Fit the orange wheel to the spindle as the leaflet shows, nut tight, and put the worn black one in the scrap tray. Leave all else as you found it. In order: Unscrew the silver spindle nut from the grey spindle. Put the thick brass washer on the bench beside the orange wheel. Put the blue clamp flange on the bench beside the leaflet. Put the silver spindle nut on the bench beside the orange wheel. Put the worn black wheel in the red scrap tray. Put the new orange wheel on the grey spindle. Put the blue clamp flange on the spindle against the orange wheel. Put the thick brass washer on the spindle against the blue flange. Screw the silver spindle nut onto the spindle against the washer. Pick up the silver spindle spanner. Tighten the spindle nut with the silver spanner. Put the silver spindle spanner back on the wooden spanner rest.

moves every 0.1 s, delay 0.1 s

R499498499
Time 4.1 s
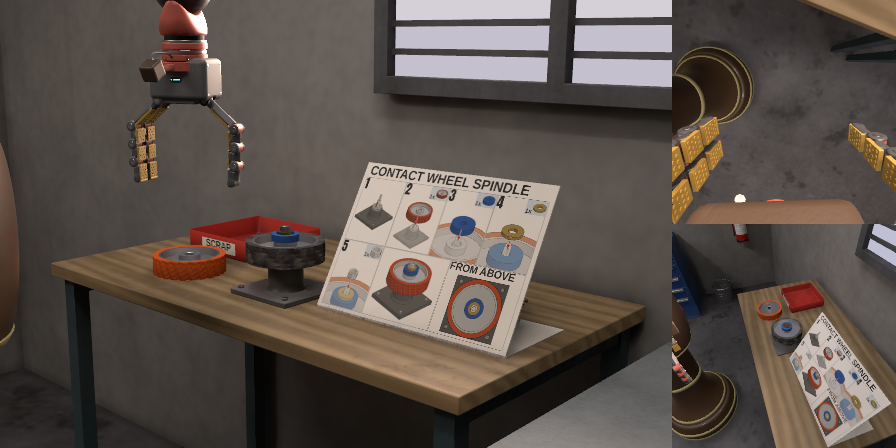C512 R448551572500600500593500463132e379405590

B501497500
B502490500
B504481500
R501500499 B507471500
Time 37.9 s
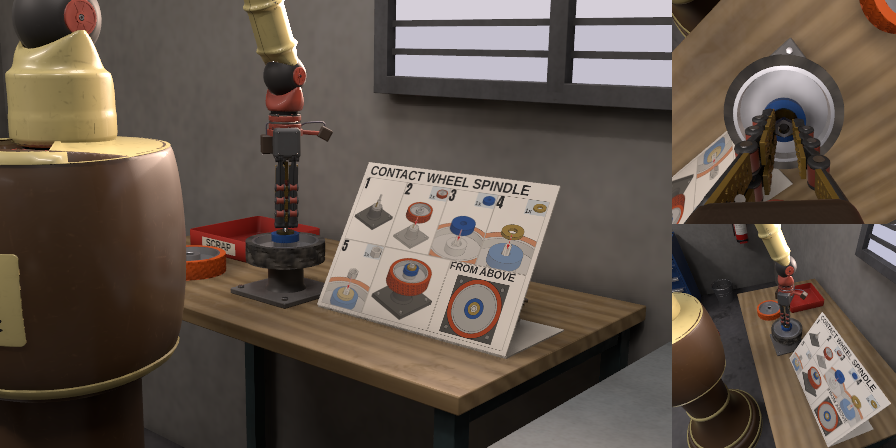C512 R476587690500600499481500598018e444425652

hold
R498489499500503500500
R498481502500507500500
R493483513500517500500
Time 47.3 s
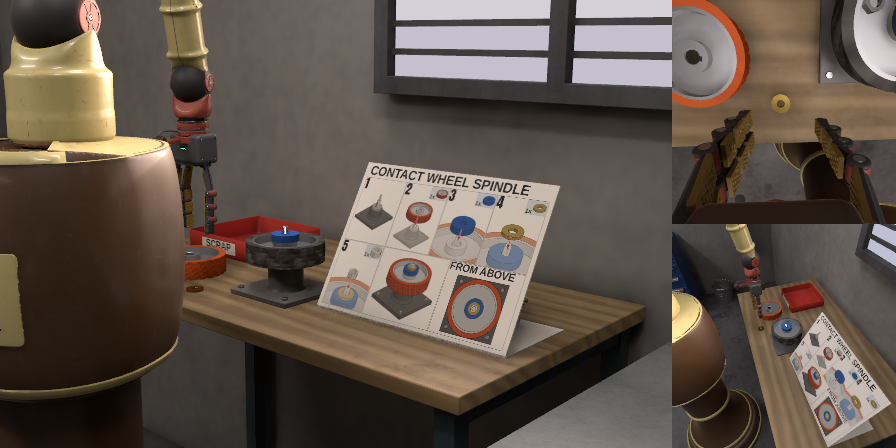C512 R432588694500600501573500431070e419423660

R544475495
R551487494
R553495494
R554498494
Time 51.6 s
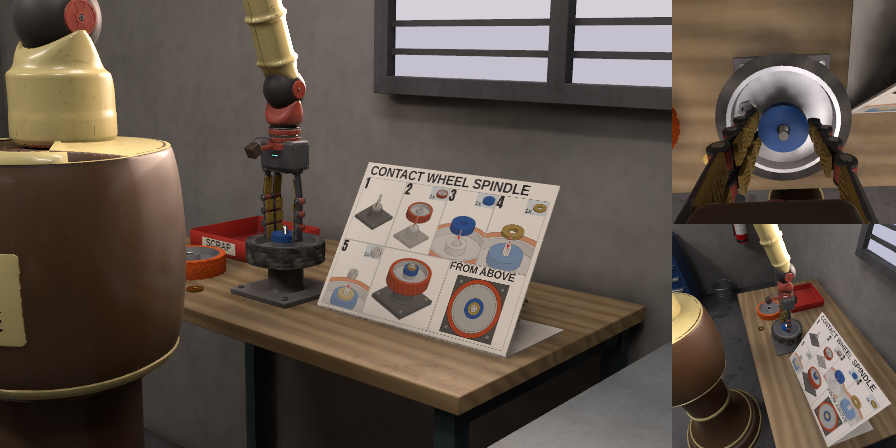C512 R476593689500600500573500431054e447430654

R500479500
R500478500
R499475499
R501473496
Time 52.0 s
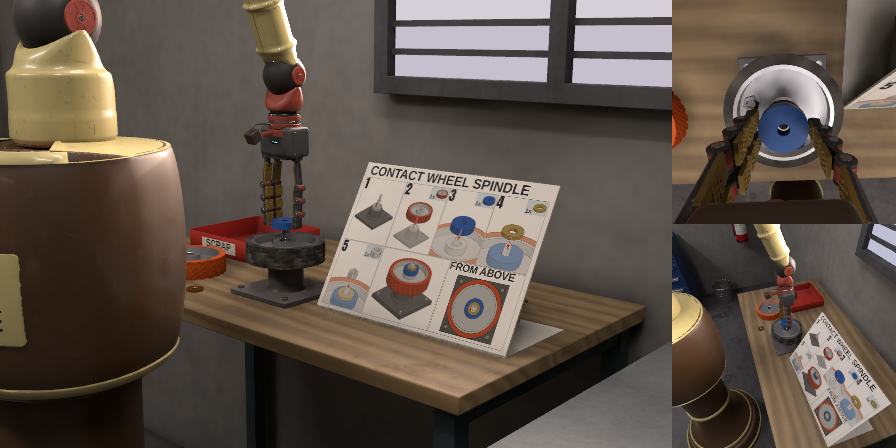C512 R476585689500600500573500431054e444425651

R505479480
R509487460
R513494449
R514497447
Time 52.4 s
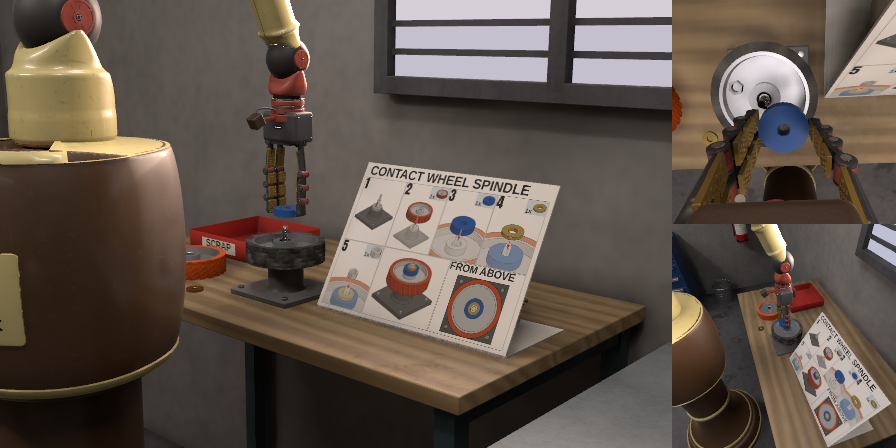C512 R479578678500600501573501431054e443418643

R514500448
R513504449
R512515453
R509527459
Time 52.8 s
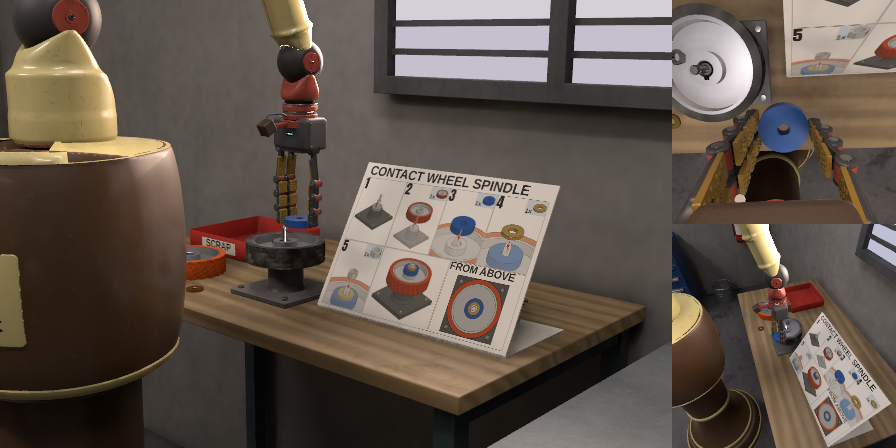C512 R485580656499600501573501431054e448416631

R506539471
R504547483
R500550493
R499549498
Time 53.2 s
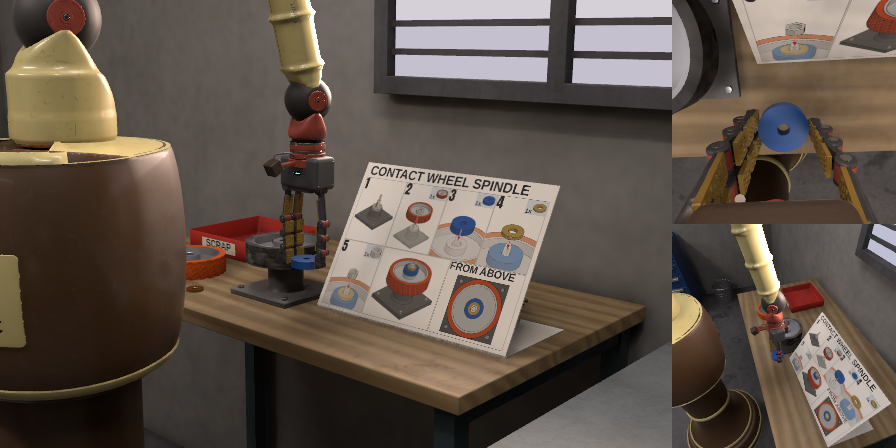C512 R488598645499600500573501431054e460427629

R498542500
R498534500
R498523500
R498515499
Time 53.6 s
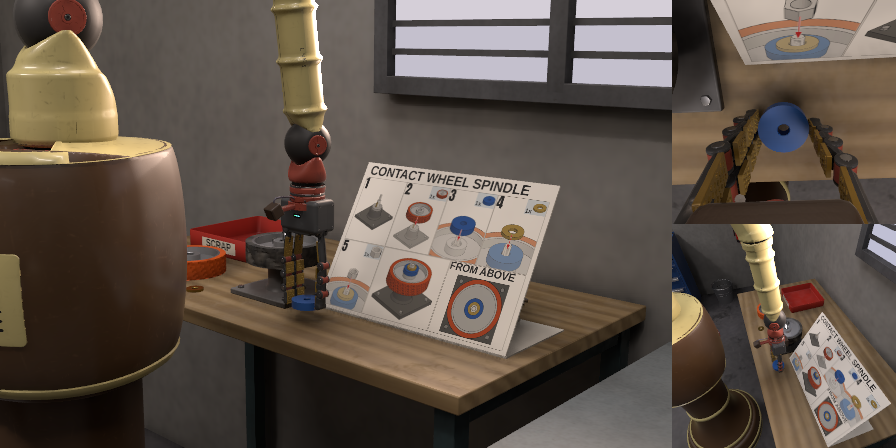C512 R488616645500600500573500431054e469443634

R499510500
R499509500500500500516
R499504500
hold
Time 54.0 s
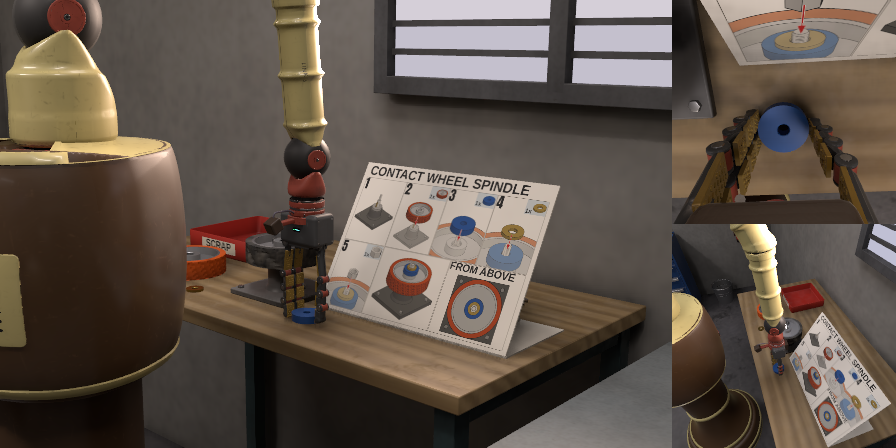C512 R488621645500600500573500431054e471449635

hold
hold
hold
hold
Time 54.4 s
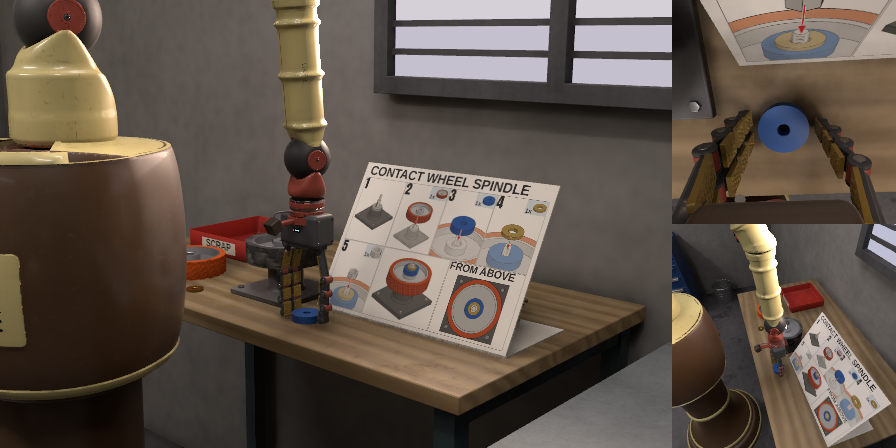C512 R488621645500600500573500431070e471449635

hold
R499487499500499500478
R499473499500497500500
R499459500501491500500
R498451500501486500500
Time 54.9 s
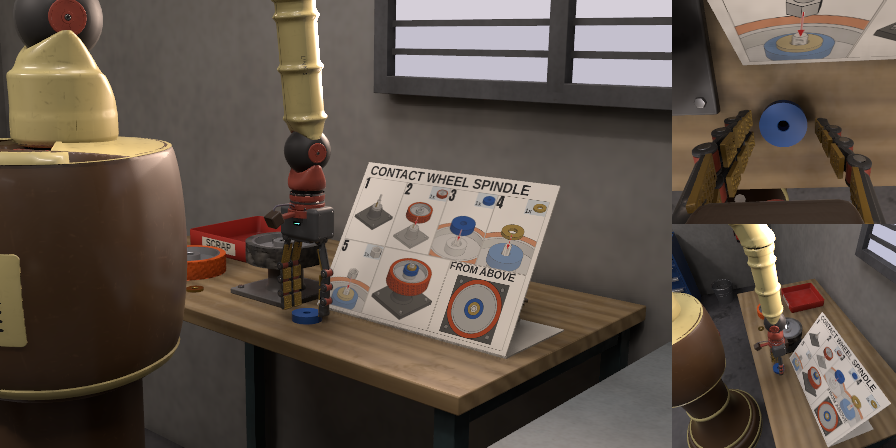C512 R488616645500600500574500433070e469444634

R499445500500483500500
R499444502499481500500
R497447510499479500500
R494452521500477501500
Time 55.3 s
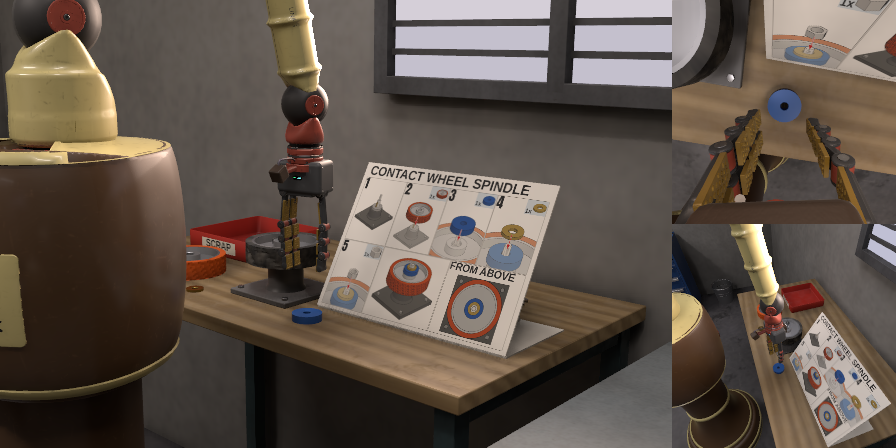C512 R488594646501600501588500452048e459426629

R489463534500476501500
R486475544500477501500
R484487550499479500500
R483494552500481500500
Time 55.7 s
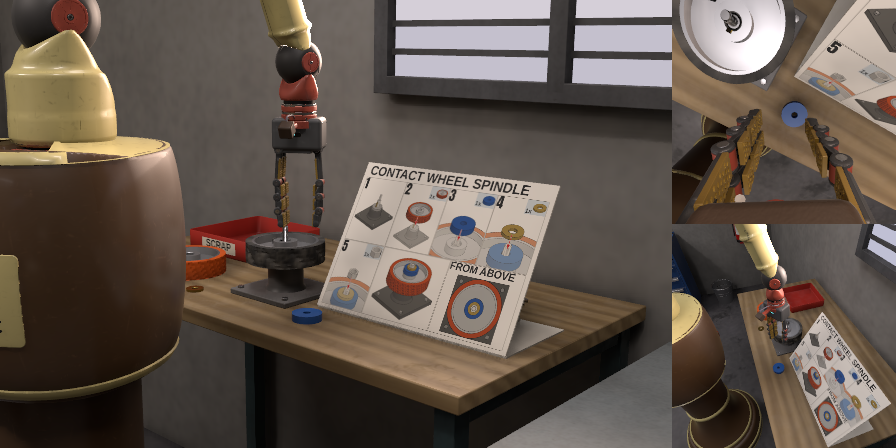C512 R484578659500600500599500484048e447415632

R483498552501481501500
R483498551501482501500
R483498551501482500500
R484499549501483500500
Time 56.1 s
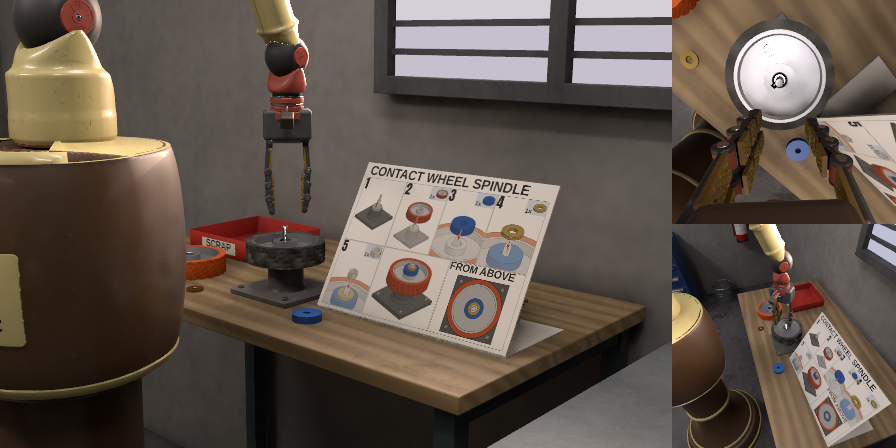C512 R477577681500600499599500512048e442417643

R486505541501484501500
R490510530501485501500
R495513516501489500500
R498512505501493500500
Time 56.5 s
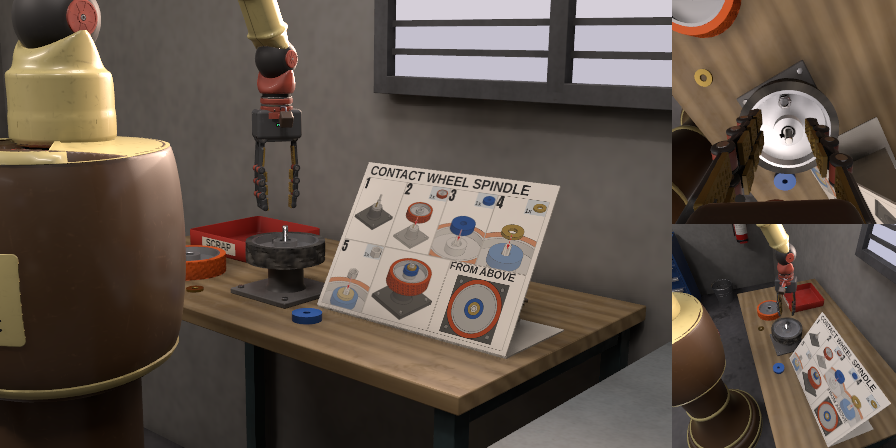C512 R471580699500600499594500535048e439422654

R499507499
hold
hold
hold
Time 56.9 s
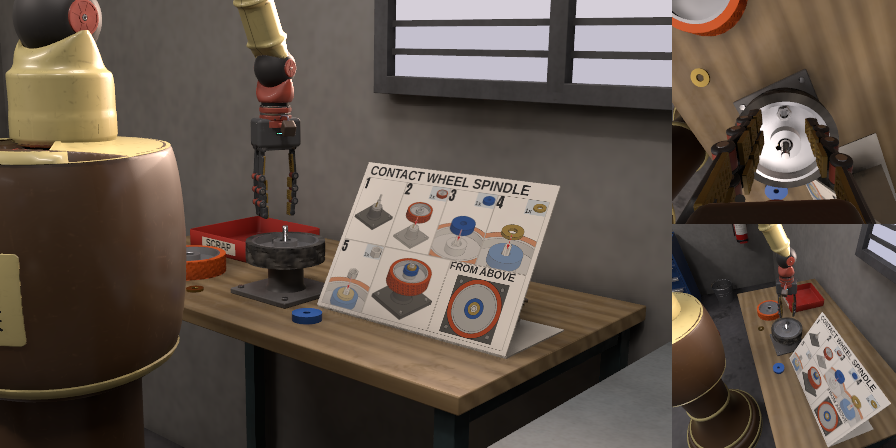C512 R471583700500600500591500541048e439424656

R495499499501509500530
R489499499500518500500
R485499498500524500500
R484501498500525500500
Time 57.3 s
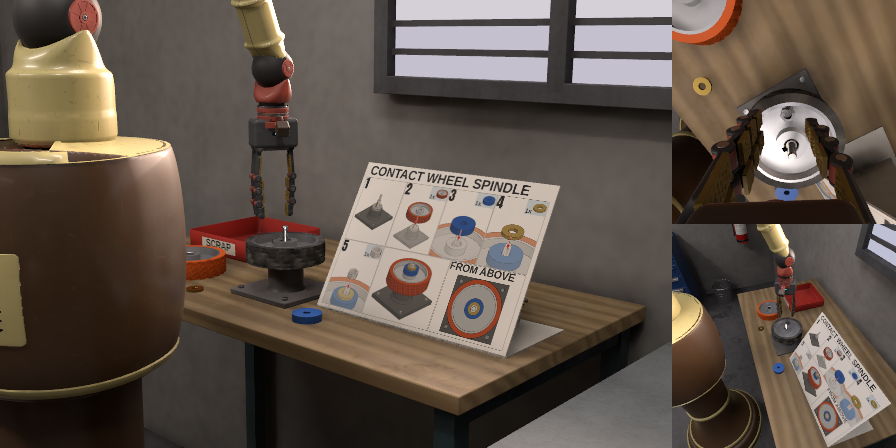C512 R469583700500600500596500529048e438424656

R488510498500518500500
R494519498500508500500
R499520499
R501514500
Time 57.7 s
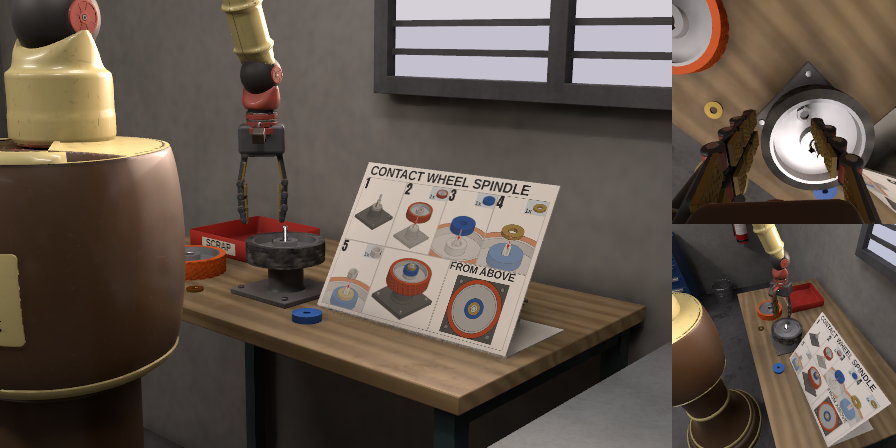C512 R464588700500600500600500503065e437427658

R500506498
hold
hold
hold
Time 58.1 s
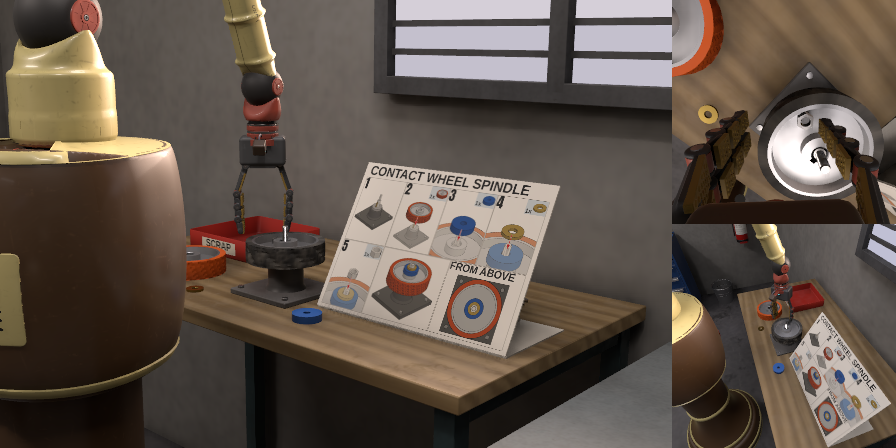C512 R464592700500600500600500503078e439429660

hold
R500499500
hold
hold
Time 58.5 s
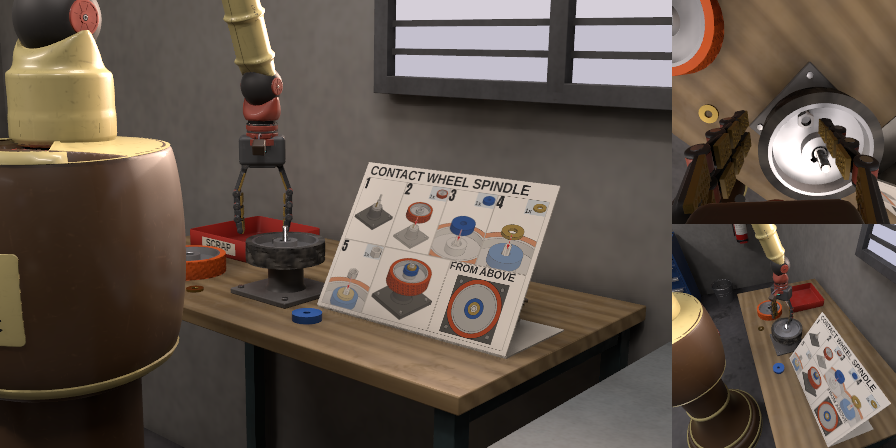C512 R464592700500600500600500503078e439430660

R500501499
R500504499
R499506499
R499506500
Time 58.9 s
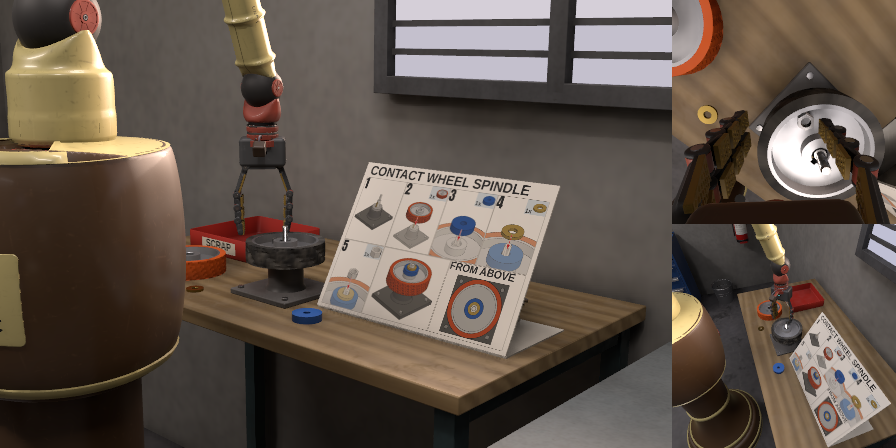C512 R464593700500600500600500503078e439430660

R500505500
R500505499
R500503498
R499501499
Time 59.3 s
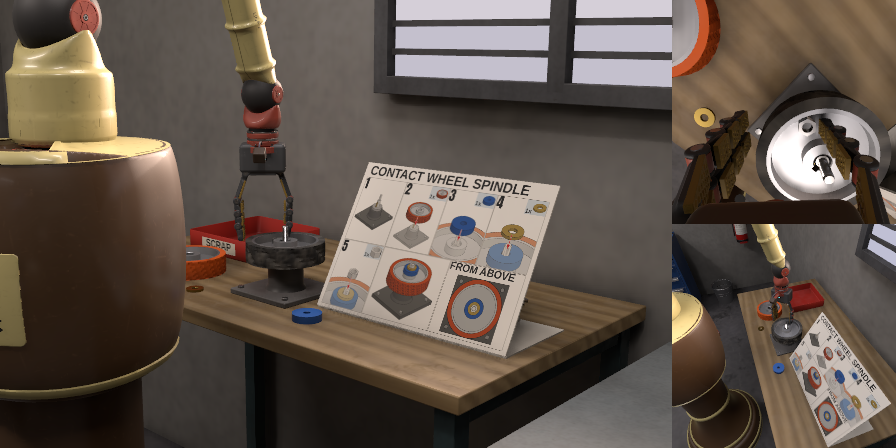C512 R464596700500600500600500503078e440433662

R496499499
R493499499
R492499499
R492499499
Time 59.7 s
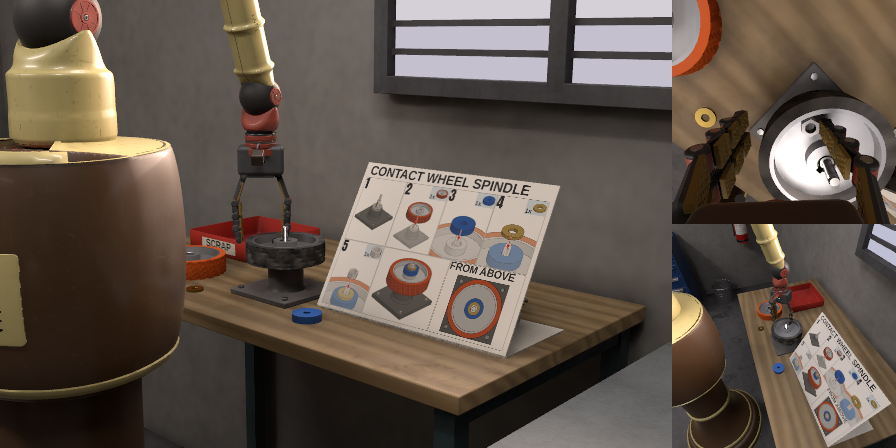C512 R463597700500600500600500503078e439433662

R494499499
hold
hold
hold
